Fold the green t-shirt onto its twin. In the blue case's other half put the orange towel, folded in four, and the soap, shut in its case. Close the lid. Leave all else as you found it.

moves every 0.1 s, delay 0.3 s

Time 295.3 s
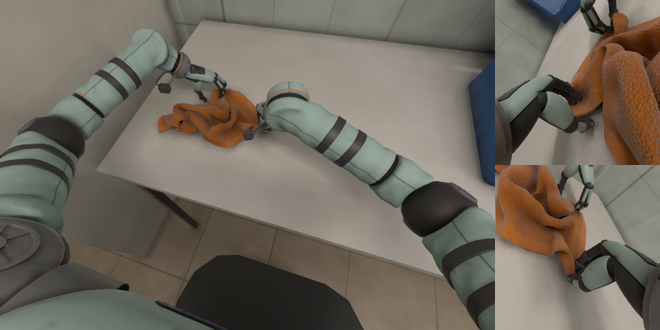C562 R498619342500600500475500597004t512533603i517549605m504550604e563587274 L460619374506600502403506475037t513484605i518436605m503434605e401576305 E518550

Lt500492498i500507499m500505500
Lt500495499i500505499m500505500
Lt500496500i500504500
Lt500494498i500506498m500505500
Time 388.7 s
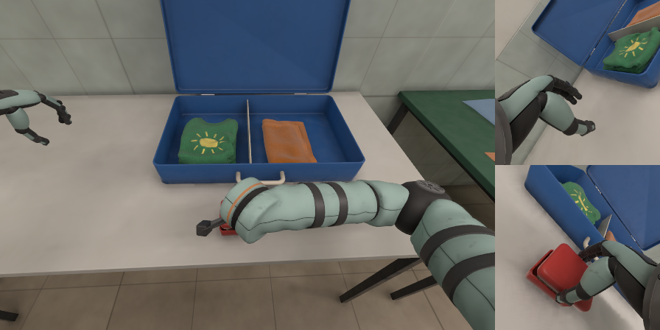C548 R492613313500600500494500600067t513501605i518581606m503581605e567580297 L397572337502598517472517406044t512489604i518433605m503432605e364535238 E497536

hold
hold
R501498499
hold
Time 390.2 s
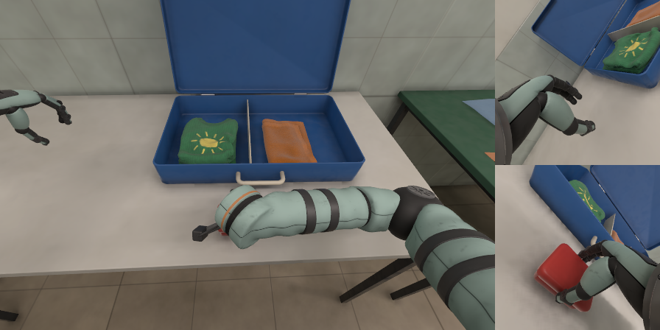C548 R490617313500600500493500600067t513501605i518581606m503581605e566583296 L397572337502598517472517406044t512489604i518433605m503432605e364535238 E497536

hold
hold
hold
R501500499t501515500i499490501
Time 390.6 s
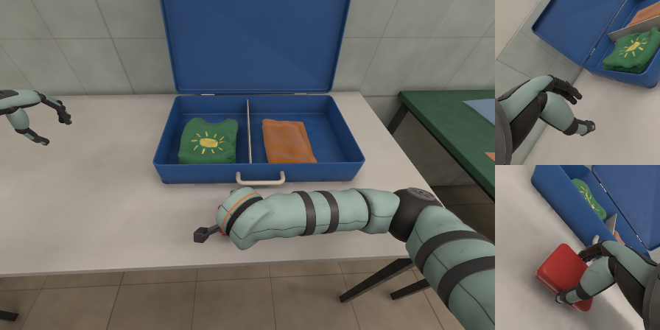C548 R490618313500600500493500600067t513501605i518580606m503581605e567583295 L397572337502598517472517406044t512489604i518433605m503432605e364535238 E497536

R501501499t501521499i499487501m500495501
R501502499m500494501
R501502499t502522499i500485501m500493501
R501501499
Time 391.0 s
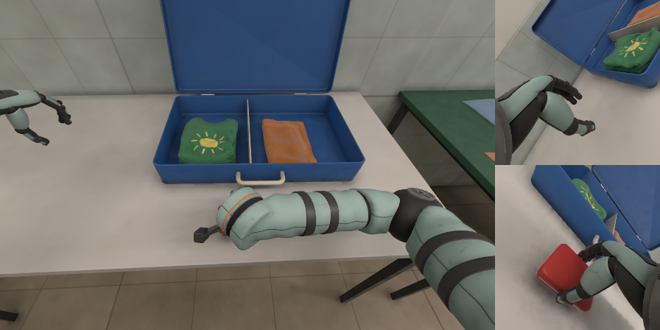C548 R490619313500600500493500600067t512501605i518580606m503581605e567584295 L397572337502598517472517406044t512489604i518433605m503432605e364535238 E497536

R500501499
hold
R501500499
hold
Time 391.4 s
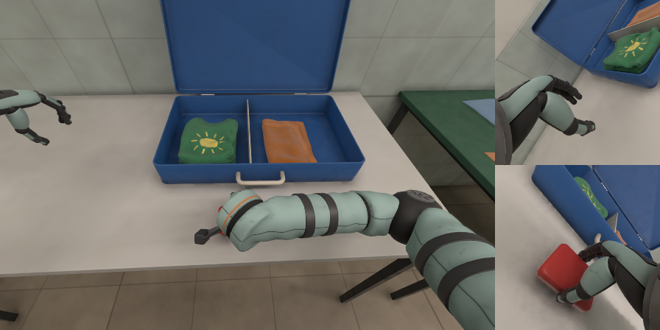C548 R490620313500600500493500600066t512502605i518580606m503581606e567584295 L397572337502598517472517406044t512489604i518433605m503432605e364535238 E497536

hold
Rt501511500i500493501m500497500
Rt500501500i500500501m500500501
Rt500499500i500501500m500501500
Rt500499500i500501500m500502500
Rt500498501i500499500m500502500
Rt500499501i500501500m500503500
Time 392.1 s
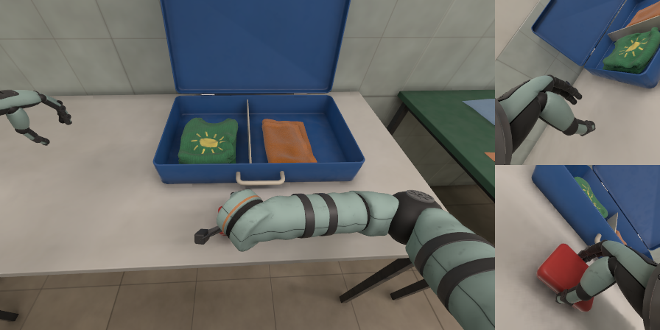C548 R490620313500600500493500600070t512500605i518584606m503582606e567584295 L397572337502598517472517406044t512489604i518433605m503432605e364535238 E497536

Rt500500501m500502500
Ri500502499
hold
Rt501502500
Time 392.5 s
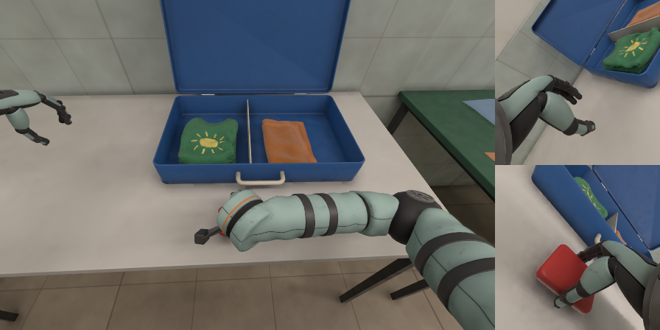C548 R490620313500600500493500600077t512496605i518585606m503585606e567584295 L397572337502598517472517406044t512489604i518433605m503432605e364535238 E497536

hold
Rt501503500
hold
hold
R501495499t500501500i500502499m500501499
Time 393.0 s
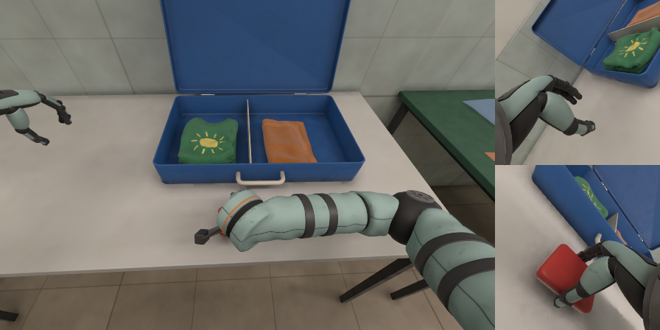C548 R490620313500600500493500600075t513496605i518584606m503585606e567584295 L397572337502598517472517406044t512489604i518433605m503432605e364535238 E497536

R501491499t500506501i500499500m501499500
R501489499t500510502i499497501m501498500
R502489499
R502490499t500508501m500498500
R501491499t500509500i500495501m500498500
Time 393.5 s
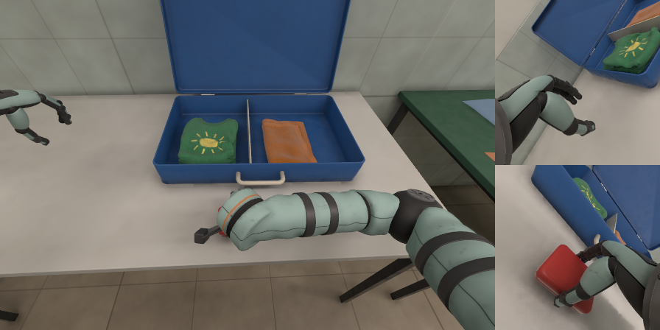C548 R490618313500600500493500600073t513498605i518582606m504584606e567583295 L397572337502598517472517406044t512489604i518433605m503432605e364535238 E497536

R501494499t501517500i500488502m500495500
R501496499t501525499i500481502m500492500
R501496499
Rt501526498i500482502m500491500
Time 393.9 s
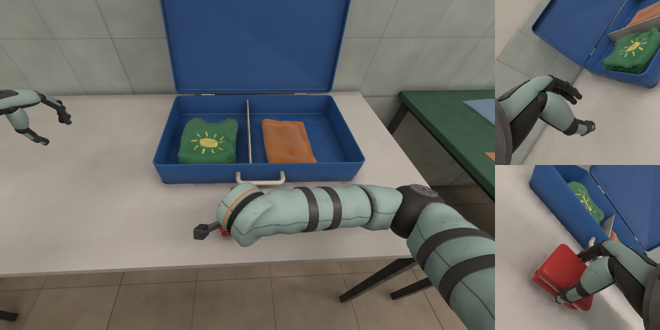C548 R491615313500600500493500600069t512501605i517584606m504583606e567581296 L397572337502598517472517406044t512489604i518433605m503432605e364535238 E497536

Rm500492500
R501498499t502527498
hold
hold
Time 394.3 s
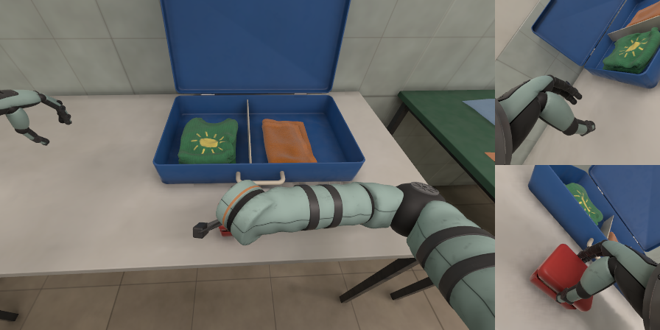C548 R491614313500600500493500600067t512502605i518581606m504581606e567581297 L397572337502598517472517406044t512489604i518433605m503432605e364535238 E497536

R501498499
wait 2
R500499499
R500500499
R501501499
hold
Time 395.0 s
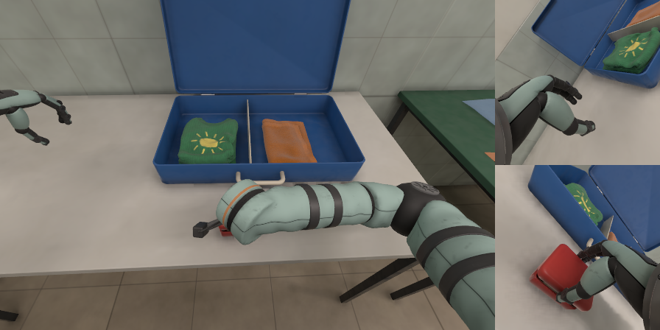C548 R491614313500600500493500600067t512502605i518581607m504581606e566581297 L397572337502598517472517406044t512489604i518433605m503432605e364535238 E497536

R501500499
R501501499
R501502499
R501503499
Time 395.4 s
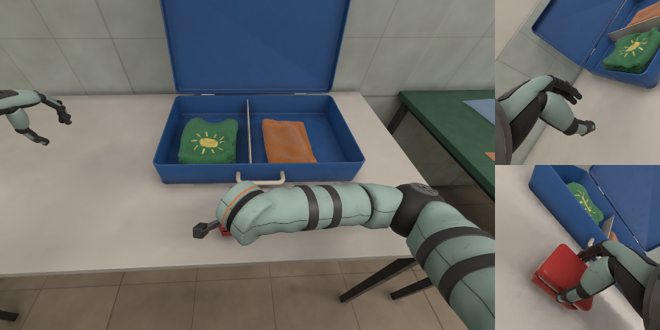C548 R491615313500600500493500600067t512502605i518581607m504581606e567581296 L397572337502598517472517406044t512489604i518433605m503432605e364535238 E497536

R501503499
R501502499
hold
hold
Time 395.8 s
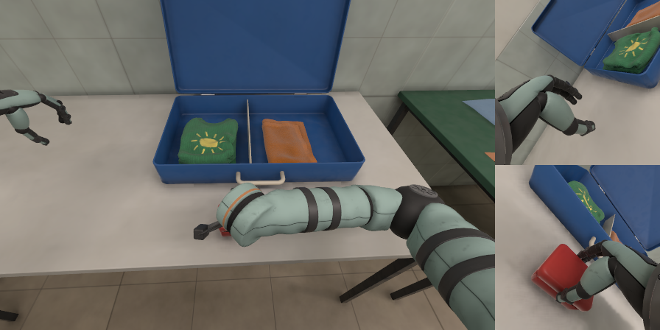C548 R491616313500600500493500600067t512502605i518581607m504581606e567582296 L397572337502598517472517406044t512489604i518433605m503432605e364535238 E497536

hold
R501500499
R501501499
R501501499
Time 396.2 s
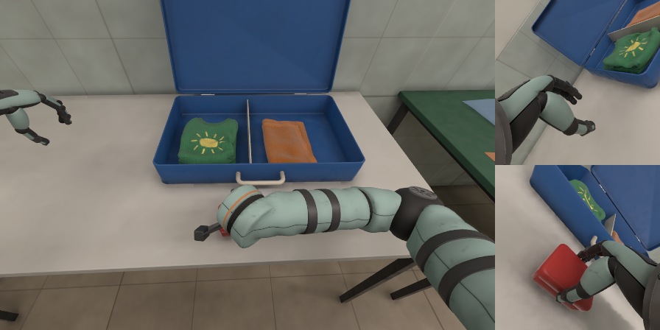C548 R491617313500600500493500600067t512502605i518581607m504581606e567583296 L397572337502598517472517406044t512489604i518433605m503432605e364535238 E497536

R501502498
hold
R501501499
hold
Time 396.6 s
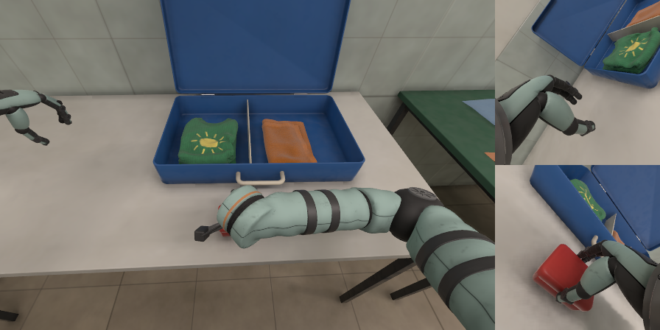C548 R491618313500600500493500600067t512502605i518581606m504581606e567583296 L397572337502598517472517406044t512489604i518433605m503432605e364535238 E497536

hold
R501502499t503526498i498483501
R501503499
R501504498
R501504498
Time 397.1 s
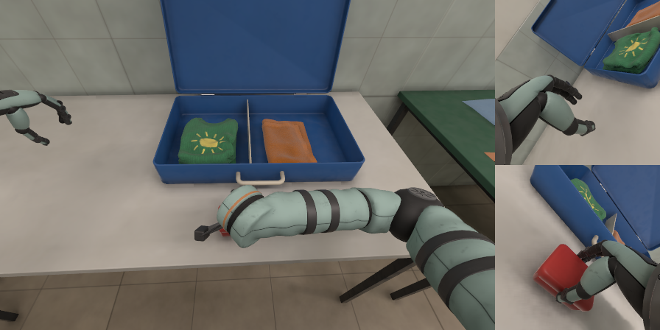C548 R491618314500600499493501600067t512502605i518581606m504581606e567583296 L397572337502598517472517406044t512489604i518433605m503432605e364535238 E497536

hold
hold
R501500499t503523499i500487502m500493500
R501497499t503521500i500489502m500494501
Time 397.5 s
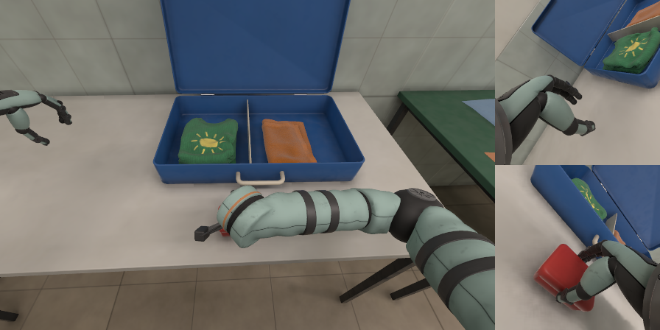C548 R491618314500600499493501600067t512502605i517581606m504581605e567583296 L397572337502598517472517406044t512489604i518433605m503432605e364535238 E497536

R501494499t502519500
R501490499t502517500i500489501m500495500
R501490498t501516500
R501492498i500490501m500496500
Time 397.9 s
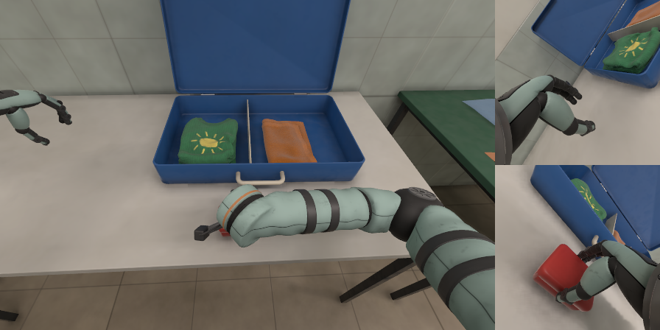C548 R491617313500600499492501600067t513502605i518582606m504581606e567583296 L397572337502598517472517406044t512489604i518433605m503432605e364535238 E497536

Rt500516500i500491501
Rt500515500
Ri500492502
hold
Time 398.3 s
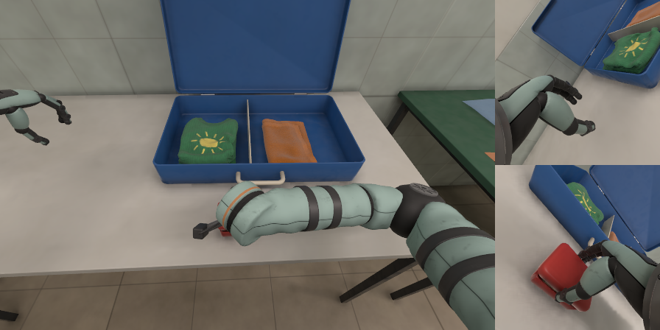C548 R491614313500600500493500600067t514502605i518581606m504581606e567581296 L397572337502598517472517406044t512489604i518433605m503432605e364535238 E497536

R501498499
R501498499502499499500t499514500
R501499498
R501500497503498498500
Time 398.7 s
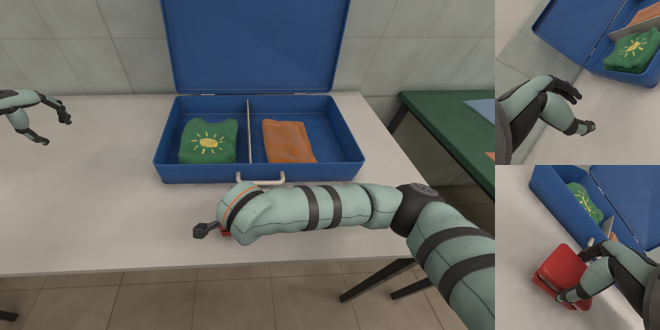C548 R491614313500600500493500600068t514502605i518583606m504582606e567581296 L397572337502598517472517406044t512489604i518433605m503432605e364535238 E497536

R501500497503497497500
R500500498502498498500
R500501498502499499500
R501502498
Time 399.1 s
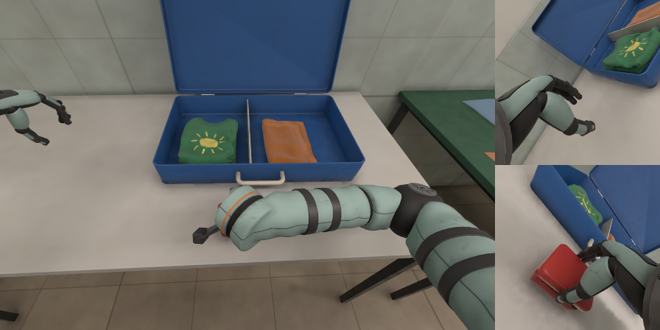C548 R491615313503600504489497599068t512501605i518583606m504582606e566581296 L397572337502598517472517406044t512489604i518433605m503432605e364535238 E497536

R501502498
R501503499
R501504499
R501503499
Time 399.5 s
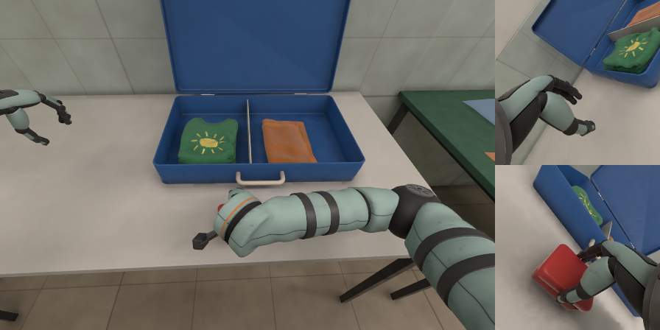C548 R491616312504600506488495599068t512501605i518583606m504582606e566582296 L397572337502598517472517406044t512489604i518433605m503432605e364535238 E497536

R501502499
R501502499
hold
hold
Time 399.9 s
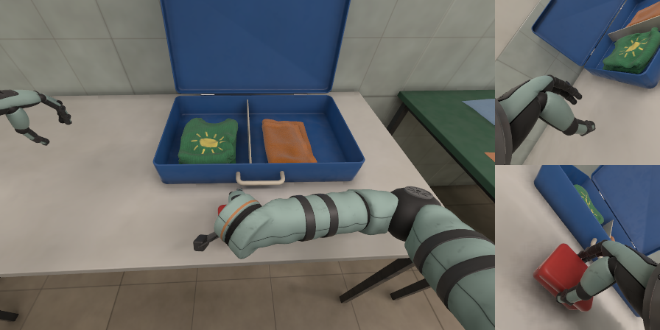C548 R491618313504600506488495599068t512501605i518583606m504582606e566583296 L397572337502598517472517406044t512489604i518433605m503432605e364535238 E497536

R501500499
R501498499
R501497499
R501496499
R501496499500501500500
hold
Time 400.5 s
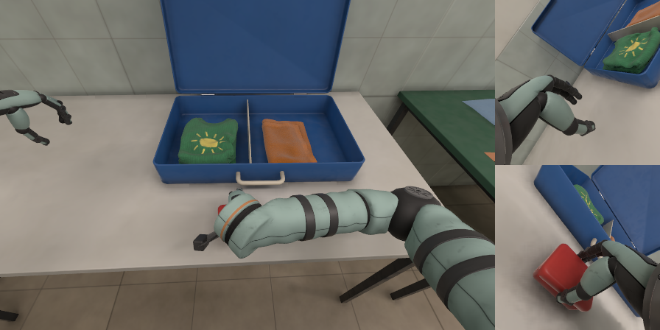C548 R491617313504600506488495599068t512501605i518582606m504582606e566583296 L397572337502598517472517406044t512489604i518433605m503432605e364535238 E497536

R500497499500502501500
hold
R501498499500501500500
hold
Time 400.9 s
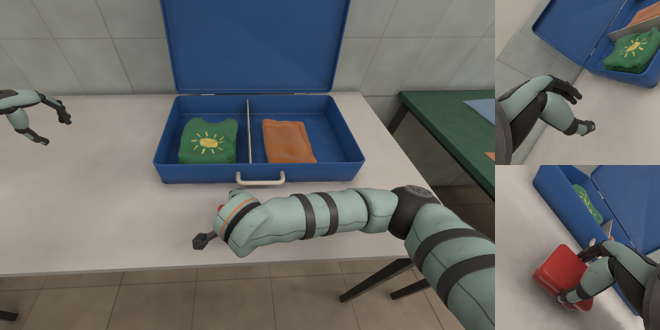C548 R491617313504600505490495599068t512501605i518582606m504582606e565582296 L397572337502598517472517406044t512489604i518433605m503432605e364535238 E497536

hold
R500499498500500501500
R500499498501500502500
R501498499501500502500
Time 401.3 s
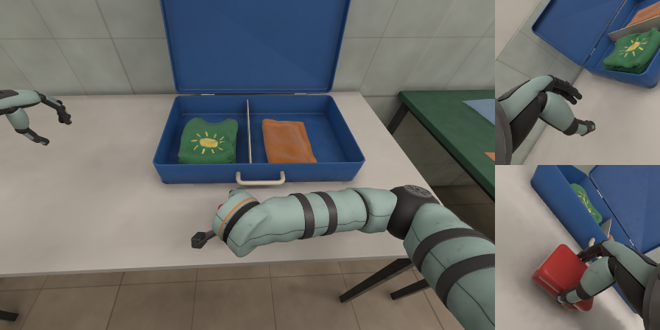C548 R491616313504600505491495599068t512501605i518582606m504582606e565582296 L397572337502598517472517406044t512489604i518433605m503432605e364535238 E497536

R501499499
R501500499500500501500
R501501498
R501501498
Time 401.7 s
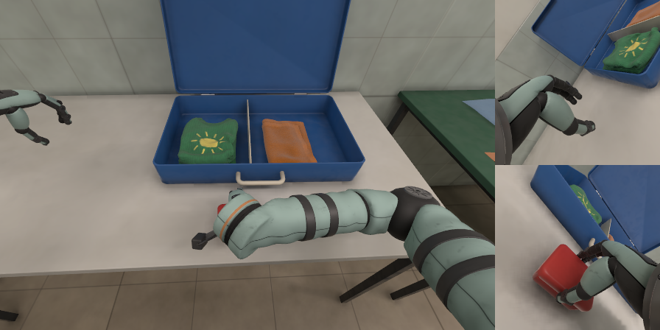C548 R491616313502600506491494599068t512501605i518582606m504582606e566583296 L397572337502598517472517406044t512489604i518433605m503432605e364535238 E497536

R501502499t502514500m499496500
R501502499
R501502499
hold
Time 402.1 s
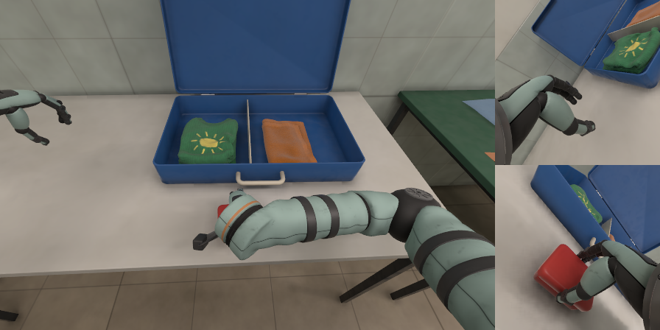C548 R490617312501600506491494599068t512501605i518582606m504582606e566584295 L397572337502598517472517406044t512489604i518433605m503432605e364535238 E497536

hold
R501500499
R501498499
R501496499
R501495499
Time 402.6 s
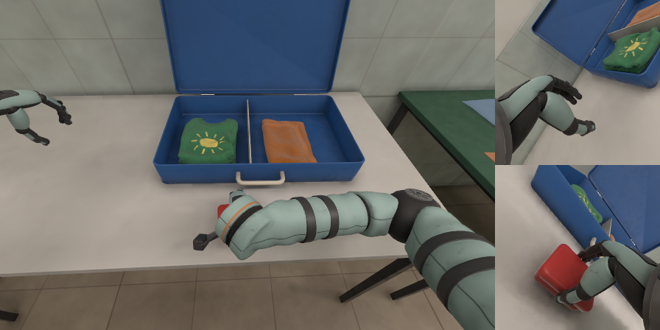C548 R490618313501600506491494599068t512501605i518582606m503581606e566584296 L397572337502598517472517406044t512489604i518433605m503432605e364535238 E497536

R501495500499500500500
R502496500497500501500
R502497501497500501500
R502498501497500501500
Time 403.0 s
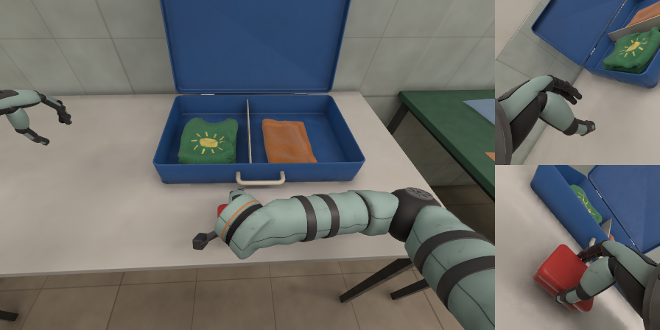C548 R490616312501600506491494599068t513501605i518582606m503581606e566583296 L397572337502598517472517406044t512489604i518433605m503432605e364535238 E497536

R501499500t500515500m501496500
R501500499
R501501499
R501501499
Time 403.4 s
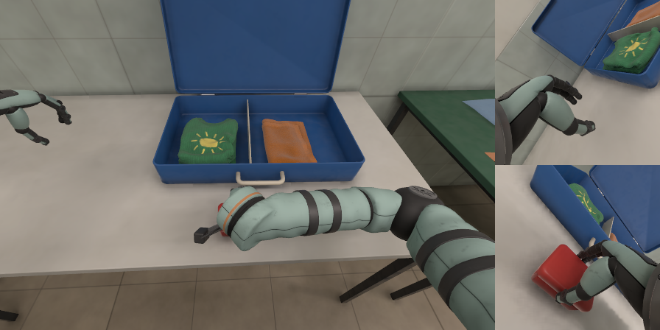C548 R491616313500600501491499600068t513501605i518582606m503581606e567582296 L397572337502598517472517406044t512489604i518433605m503432605e364535238 E497536

R501501499
R501501499
hold
hold
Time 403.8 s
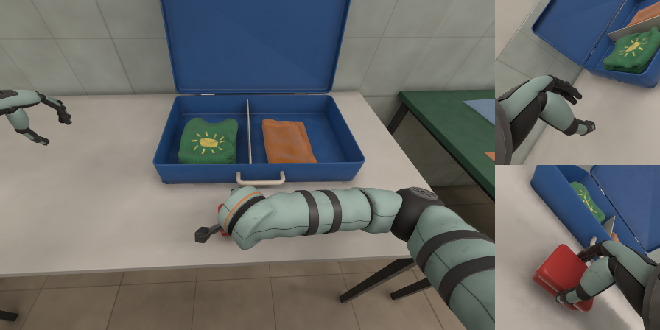C548 R491617313500600501491499600068t513501605i518582606m504581606e567583295 L397572337502598517472517406044t512489604i518433605m503432605e364535238 E497536

hold
R501498498
hold
R501498498
R501499498
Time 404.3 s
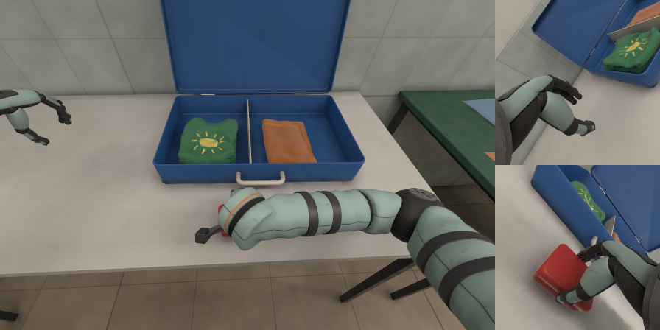C548 R491618313500600501491499600068t513501605i518582606m504581606e567583295 L397572337502598517472517406044t512489604i518433605m503432605e364535238 E497536

hold
R501499498501500500500
R501500498502500500500
R501501498503500500500
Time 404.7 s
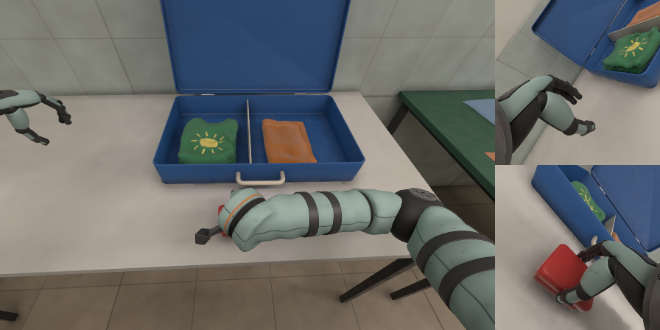C548 R491618313500600501491499600068t513501605i518582606m504581606e567583295 L397572337502598517472517406044t512489604i518433605m503432605e364535238 E497536

R501501499
R501500499502500500500
hold
R500498499
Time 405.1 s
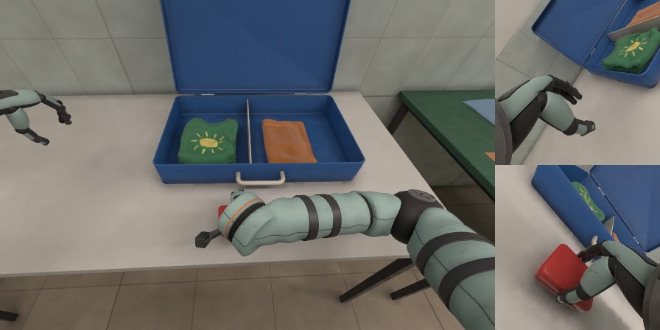C548 R491618312500600504491496600068t513501605i518582606m504581606e567584295 L397572337502598517472517406044t512489604i518433605m503432605e364535238 E497536

hold
hold
R501499499
R501500499
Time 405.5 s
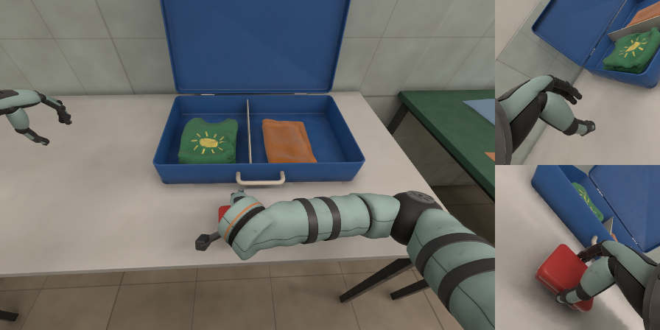C548 R491619313500600505491495599068t513501605i518582606m504581606e567585295 L397572337502598517472517406044t512489604i518433605m503432605e364535238 E497536

R501501499
R501502499
hold
R501500499
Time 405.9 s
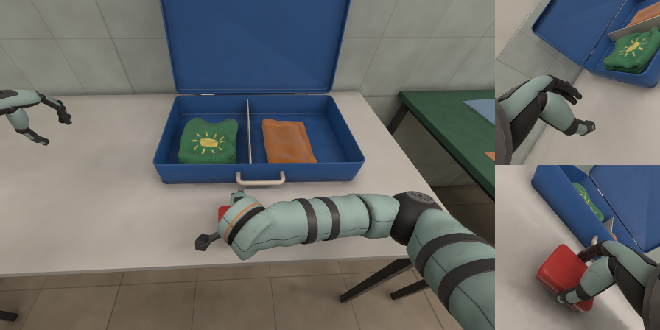C548 R491619313500600505491495599068t513501605i518582606m504581606e567585294 L397572337502598517472517406044t512489604i518433605m503432605e364535238 E497536

hold
hold
Rt499511501i500494501m500497500
Rt500504500i500498500m500499500
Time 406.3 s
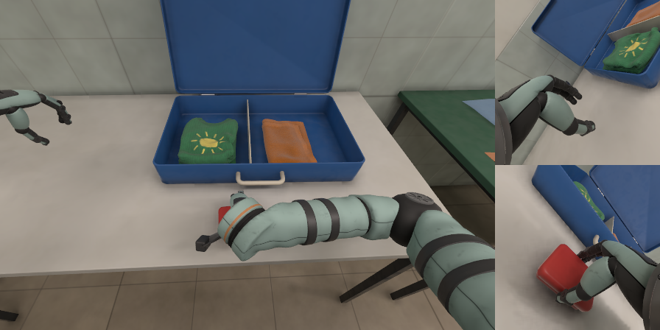C548 R491620313500600505491495599068t513501605i518582606m504581606e567585294 L397572337502598517472517406044t512489604i518433605m503432605e364535238 E497536

R501499499t500499500i500501500m500501500
Rt500499500i500502500m500501500
Rt500498500i500502500m500502500
Rt500498500m500503500
Rt501494500i500501500m500506500
Rt500491499i500503499
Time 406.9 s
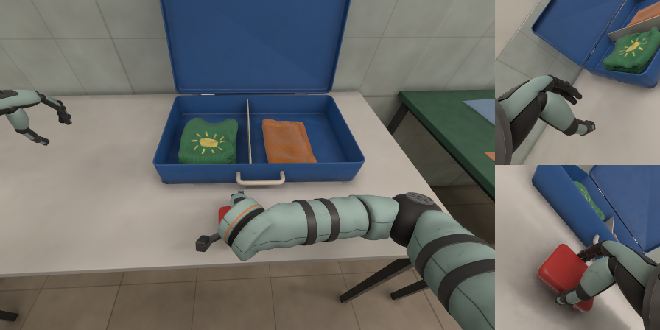C548 R491620313500600505491495599072t512499605i518585606m504583606e567585294 L397572337502598517472517406044t512489604i518433605m503432605e364535238 E497536

Rm500504500
Rt500496499i500503499
hold
hold
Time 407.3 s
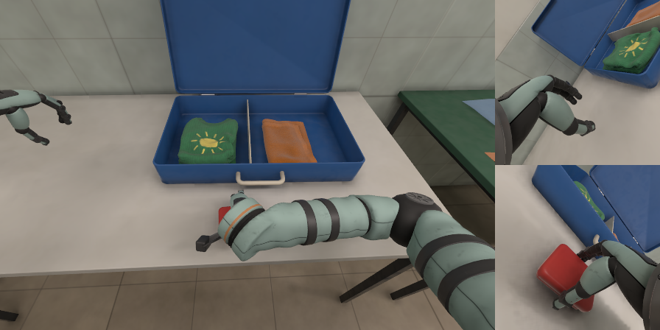C548 R491620313500600505491495599081t513491604i518586605m504588606e567585294 L397572337502598517472517406044t512489604i518433605m503432605e364535238 E497536

hold
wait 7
R501495499
R501492499
R501490499
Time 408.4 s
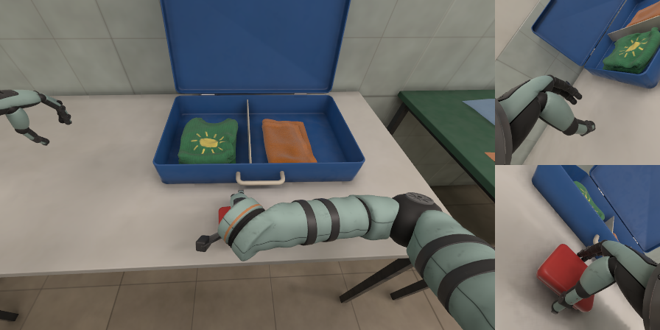C548 R491620313500600505491495599081t513490603i518588605m504589606e567585294 L397572337502598517472517406044t512489604i518433605m503432605e364535238 E497536

R501489499
R501489499
R501489499499500500500
R502491500497500500500
